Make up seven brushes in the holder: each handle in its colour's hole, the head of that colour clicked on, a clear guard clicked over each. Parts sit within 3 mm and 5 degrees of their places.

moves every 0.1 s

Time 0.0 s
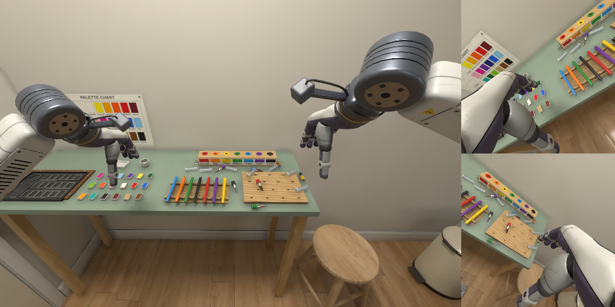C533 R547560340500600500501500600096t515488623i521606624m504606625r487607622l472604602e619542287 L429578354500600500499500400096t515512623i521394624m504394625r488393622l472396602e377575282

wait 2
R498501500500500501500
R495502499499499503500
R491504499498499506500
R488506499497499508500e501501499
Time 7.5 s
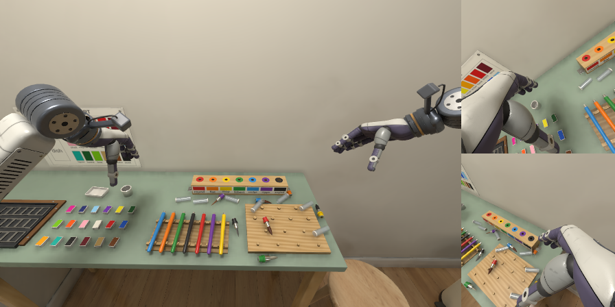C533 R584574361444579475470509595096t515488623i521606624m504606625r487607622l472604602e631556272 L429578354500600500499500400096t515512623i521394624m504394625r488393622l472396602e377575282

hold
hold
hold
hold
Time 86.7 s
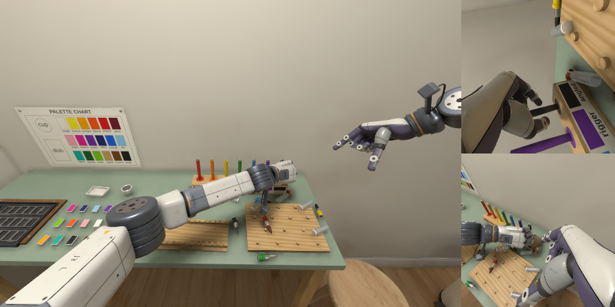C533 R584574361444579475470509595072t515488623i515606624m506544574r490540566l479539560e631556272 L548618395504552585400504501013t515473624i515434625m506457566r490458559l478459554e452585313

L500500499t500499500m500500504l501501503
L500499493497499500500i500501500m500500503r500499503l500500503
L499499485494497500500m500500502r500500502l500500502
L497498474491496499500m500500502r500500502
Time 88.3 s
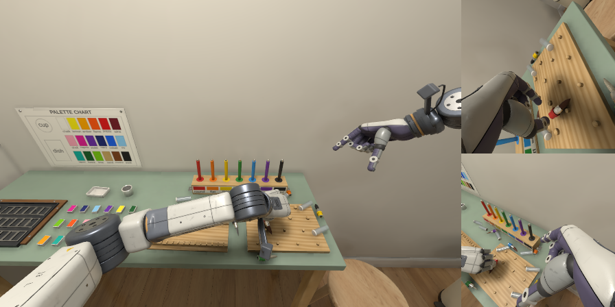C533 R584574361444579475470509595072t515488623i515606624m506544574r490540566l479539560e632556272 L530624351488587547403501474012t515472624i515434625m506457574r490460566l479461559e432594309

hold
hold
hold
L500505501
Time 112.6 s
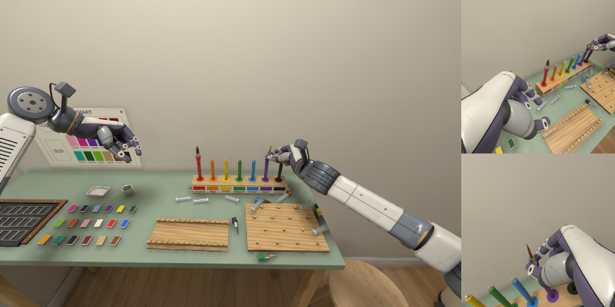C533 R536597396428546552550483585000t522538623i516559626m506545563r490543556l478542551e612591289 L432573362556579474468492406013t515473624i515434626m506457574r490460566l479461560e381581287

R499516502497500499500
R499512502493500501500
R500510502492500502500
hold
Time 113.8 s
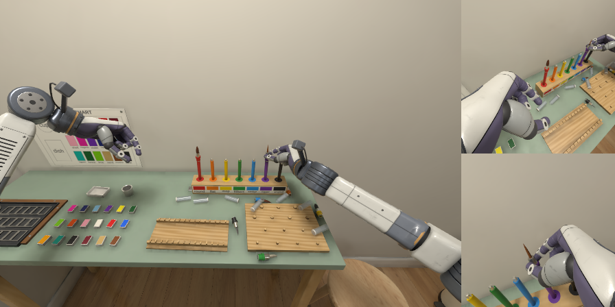C533 R535597396428546553550482585000t522538623i516560626m507545562r490543556l478542551e611591289 L432573362556579474468492406013t515473624i515434626m506457574r490460566l479461560e381581287

R494517500
R495514501
R497513501496500501500
R501511502495499501500
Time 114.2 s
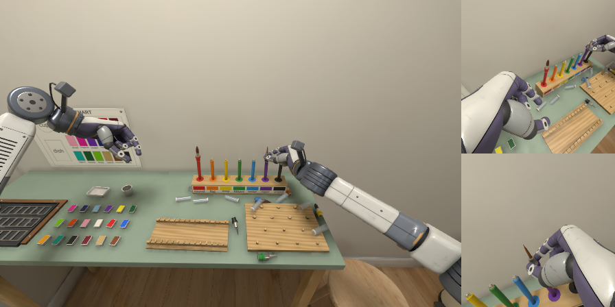C533 R534598396428546552551483584000t521538623i516560626m507545562r490543556l478542551e610592289 L432573362556579474468492406013t515473624i515434626m506457574r490460566l479461560e381581286

R503509502494499501500
R504508502494500502500
R503508501
R502508501
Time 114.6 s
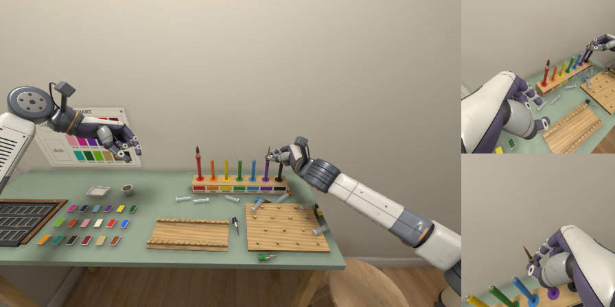C533 R536598396427547550551488585000t521537623i516559626m507545562r490543556l478542551e612589289 L432573362556578474468492406013t515473624i515434626m506457574r490460566l479461560e381581286

hold
hold
hold
R501504502495500501500
R501500502492500503500t497510497i502486496
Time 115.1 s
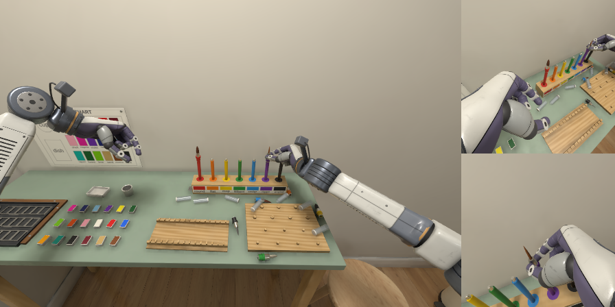C533 R536598396427547549551490586000t520537624i516559626m507545562r490543556l478542551e612589289 L432573362556578474468492406013t515473624i515434626m506457574r490460566l479461560e381581286

Rt500504499i501495499
Rt501499500i500501500
R500501500t501498500i500503500
Rt500496499i499505499
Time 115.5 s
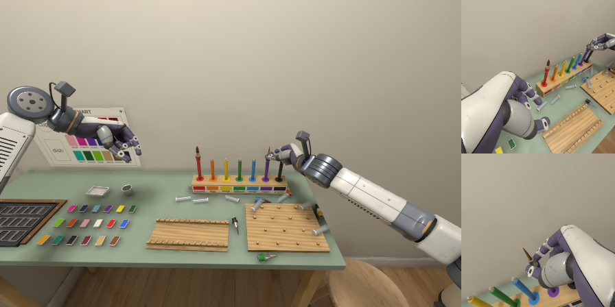C533 R536597396426548547551495586003t520534624i516561626m507545562r490543556l478542551e612587290 L432573362556578474468492406013t515473624i515434626m506457574r490460566l479461560e381581286

Rt497492500i499508499m500499505r500498503l500498503
Rt496493500i499507499m500499504r500499503l500499503
Rt496496501i500503500m500499508r500498506l500499504
R500499499t497498500m500500505r500499505l500500503
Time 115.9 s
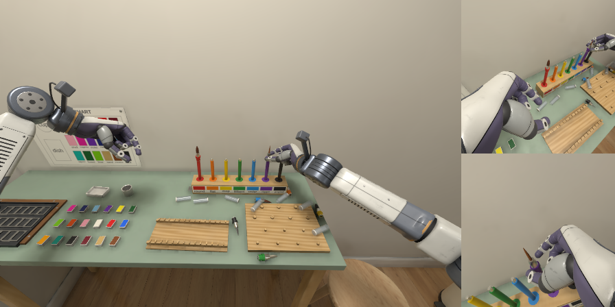C533 R536598396426548546551495586014t517527624i515568625m507544567r490541560l478541555e612587289 L432573362556578474468491406013t515473624i515434626m506457574r490460566l479461560e381581286

R504497496500498498500m500501504r500500504l500500503
R508495493501496494500t499499500m500500502r500500502
R509494489502493489500m500500502r500500502e514481494
R507495487502491486500l501500501e514477495
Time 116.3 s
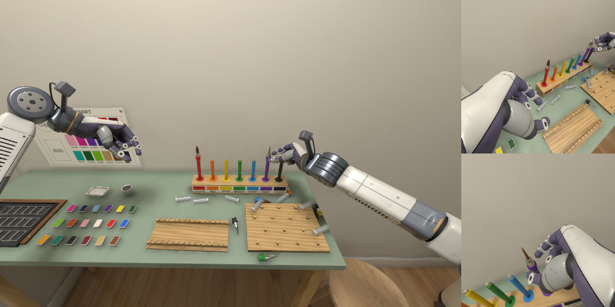C533 R538596393428554543546490588015t515526624i515568625m507544572r490541564l478541557e615583288 L432573362556578474468491406013t515473624i515434626m506457574r490460566l479461560e381581286

R503498486502490484500m500500502r500500502
R499501486502489484500l500499501
R495504487502489483500l500499501
R494505487503490483500
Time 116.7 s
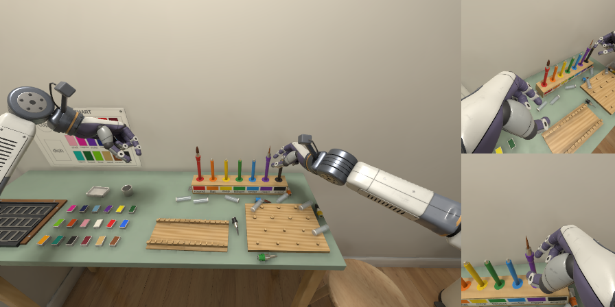C533 R539597387436568535528479593015t515526624i515568625m507544574r490541566l478540559e619575287 L432573362556578474468491406013t515473624i515434626m506457574r490460566l479461560e381581286

R493506488503489483500
R492507489502489484500
R492508489502489484500
R490508489503490484500
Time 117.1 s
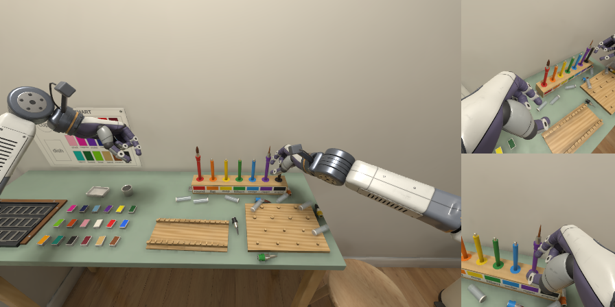C533 R536600382449581529508471595015t515526624i515568625m507544574r490541566l478540559e620571287 L432573362556578474468491406013t515473624i515434626m506457574r490460566l479461560e381581286

R490508490503490483500e497488506
R490509491502489483500
R490508491502489484500
R490509491502490484500
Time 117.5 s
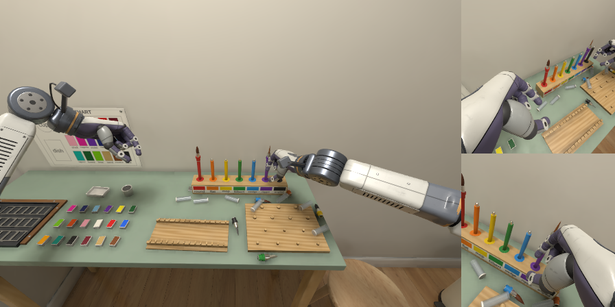C533 R533604378465590526486468594015t515526624i515568625m507544574r490541566l478540559e618567290 L432573362556578474468491406013t515473624i515434626m506457574r490460566l479461560e381581286

R490510491503490484500
R490510491503490483500
R490510492502490483500
R489511492502489483500
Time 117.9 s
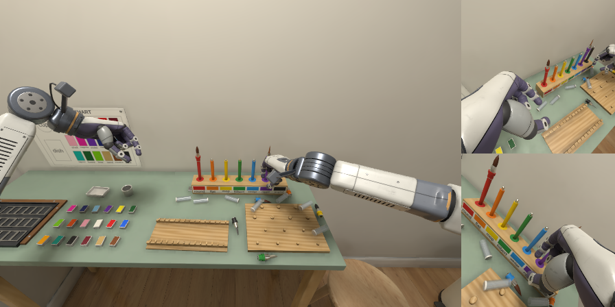C533 R529608374484595526465470589015t515526624i515568625m507544574r490541566l478540559e615565294 L432573362556578474468491406013t515473624i515434626m506457574r490460566l479461560e381581286

R489512492502489484500
R490512492503490484500
R490512493503490484500e488490511
R490512493502489484500e487492511
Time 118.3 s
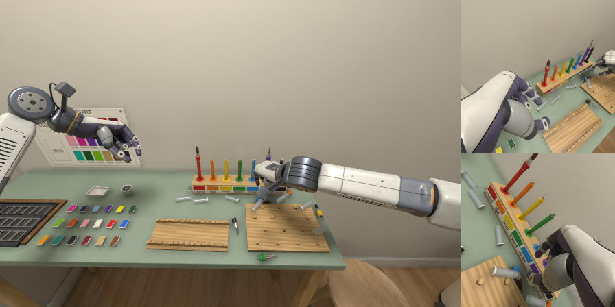C533 R526613371502596529446477581015t515526624i515568625m507544574r490541566l478540559e610562298 L432573362556579474468491406013t515473624i515434626m506457574r490460566l479461560e381581286

R491512494502489483500e486494511
R491514493502490483500e486494511
R492515494503490484500
R492515495503490484500
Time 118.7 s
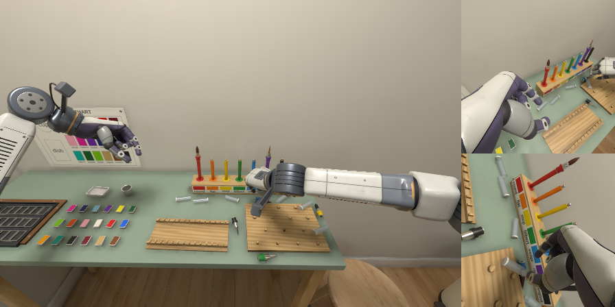C533 R523619369520592533430490571015t515526624i515568625m507544574r490541566l478540559e605559302 L432573362556578474468491406013t515473624i515434626m506457574r490460566l479461560e381581286

R494515497502491486500
R496514497501493489500
R498510498501496494500
hold
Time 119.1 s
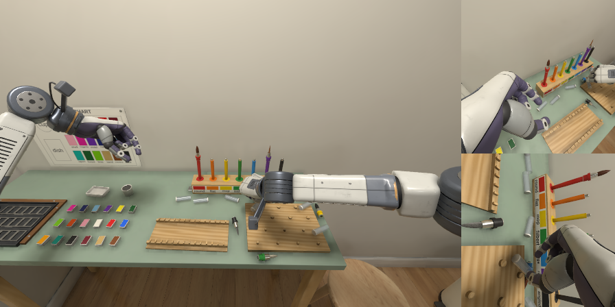C533 R521624368531587538422500563015t515526624i515568625m507544574r490541566l478540559e600559305 L432573362556578474468491406013t515473624i515434626m506457574r490460566l479461560e381581286

hold
hold
R501506500
R501512500
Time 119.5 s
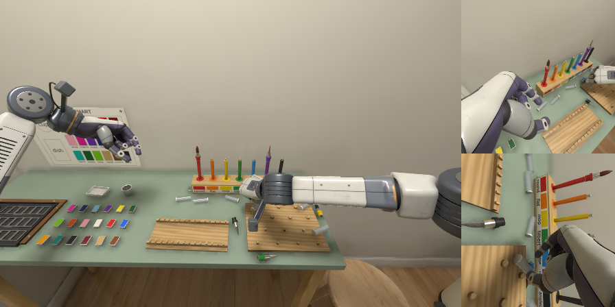C533 R522626368531587539422500563015t515526624i515568625m507544574r490541566l478540559e600560305 L432573362556578474468492406013t515473624i515434626m506457574r490460566l479461560e381581286

R501515501
R500514501
R500512500
R499509500t500505500i500495500
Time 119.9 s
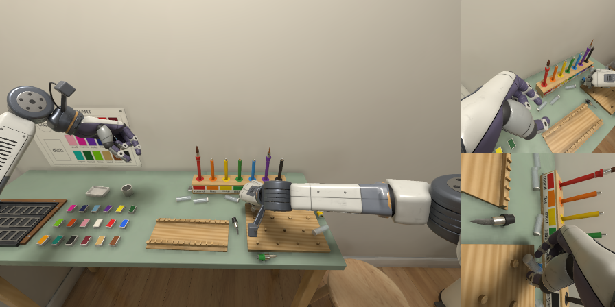C533 R522631368531587538422500563015t515526624i515568625m507544574r490541566l478540559e600564305 L432573362556578474468491406013t515473624i515434626m506457574r490460566l479461560e381581286

R499506500
R500503500i500495500
Rt500504500i500495500
Rt500504500i500495500
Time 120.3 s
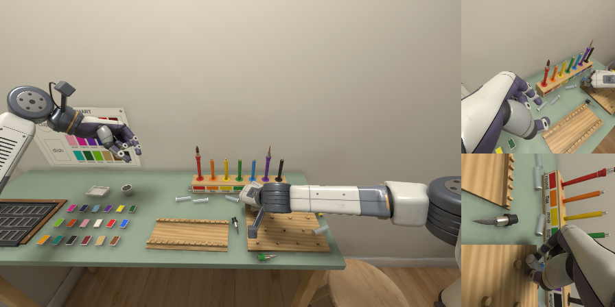C533 R521632368531587539422500563007t515531624i515562626m507544574r490541566l478540559e599565305 L432573362556578474468492406013t515473624i515434626m506457574r490460566l479461560e381581286

Rt500504500i501494500
R500500500t501502499i501496498
R501493501499501502500t501506498i502492497m500500499r500500498l501500499
R501485501499503504500t501510497i502489496m500500497r500500497l501500497e504492498
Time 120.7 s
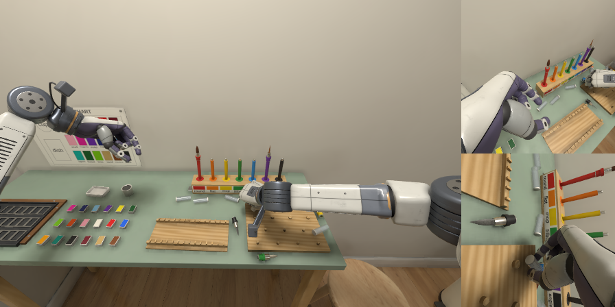C533 R522630368530588538423499564005t515531624i516560625m507544573r490541565l479540558e600564305 L432573362556578474468491406013t515473624i515434626m506457574r490460566l479461560e381581286

R502478502499506509500t500507498i500494498e507492496
R502476502498509513500t500505499i500496499m500500497r500500497l500500498e512494493
R504477503497510515500m500500497r500500497l500500498e513496492
R505477504497511516500m500500497r500500497
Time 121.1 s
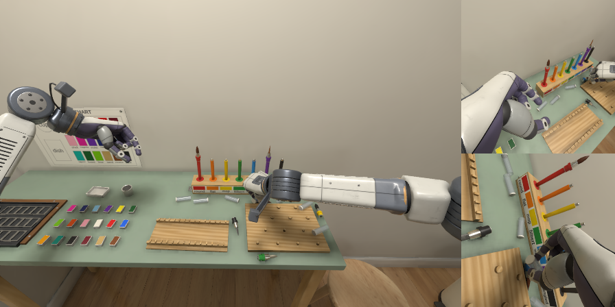C533 R522622369520592533431489572006t515531624i516560625m507544570r490540562l479540556e604562303 L432573362556578474468492406013t515473624i515434626m506457574r490460566l479461560e381581286

R505476504497511517500m500500497r500501498l500501498
R505477504497511517500
R505477505497511517500
R505478506497511516500
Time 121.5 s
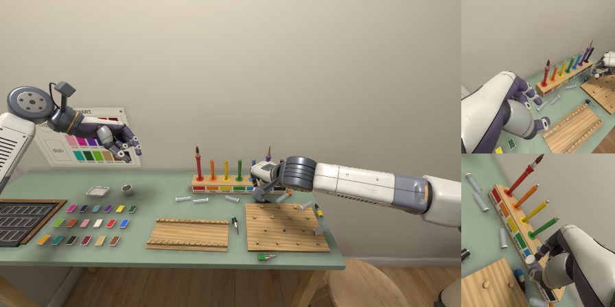C533 R523613370501596527448478582006t515532624i516560625m507544567r490541560l479541554e609562299 L432573362556578474468492406013t515473624i515434626m506457574r490460566l479461560e381581286

R506478507497511516500
R507479507497511517500
R508479507497511517500
R507479507497511517500
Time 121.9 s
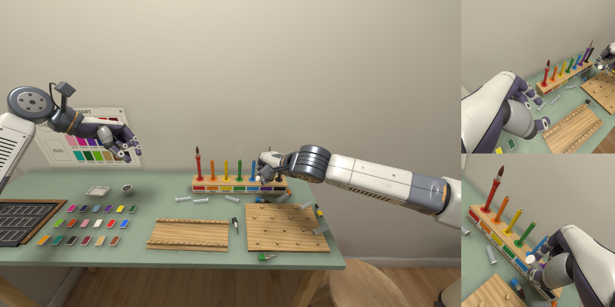C533 R526602373480595524470471591006t515532624i516560625m507544567r490541560l479541554e613563295 L432573362556578474468492406013t515473624i515434626m506457574r490460566l479461560e381581286

R507479508497511516500e508499493
R507480508497511516500e505499495
R507479509497511517500e506502494
R508481508497511517500e506503494
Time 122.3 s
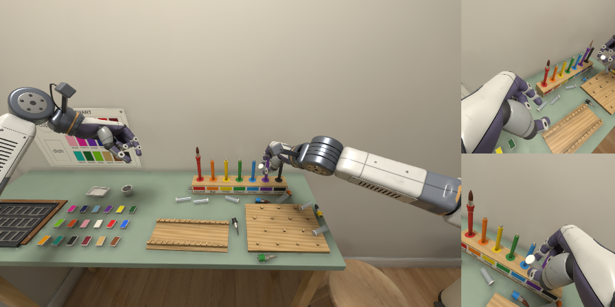C533 R528594377461589524492471595006t515532624i516560625m507544567r490541560l479541554e616564293 L432574362556578474468492406013t515473624i515434626m506457574r490460566l479461560e381581286

R508481509497511516500
R508481510497511516500
R508482511497511516500
R508483511498512517500
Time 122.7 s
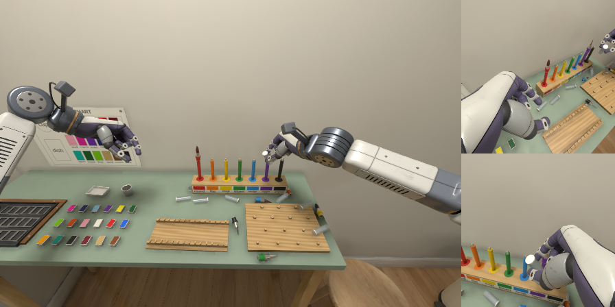C533 R531586381446579528514476596006t515532624i516560625m507544567r490541560l479541554e617565291 L432573362556578474468492406013t515473624i515434626m506457574r490460566l479461560e381581286

R508483512498512517500
R508484512497511517500
R508485514497511516500
R507486516497511516500
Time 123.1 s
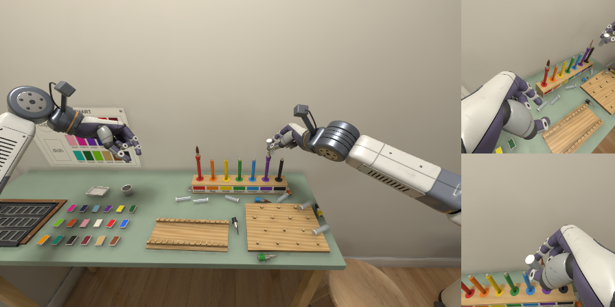C533 R534578387434566535534485593006t515532624i516560625m507544567r490541560l479541554e617567291 L432573362556578474468491406013t515473624i515434626m506457574r490460566l479461560e381581286

R507490517497511516500
R507493518497511516500e495505504
R505498518498509514500
R503502516499507511500
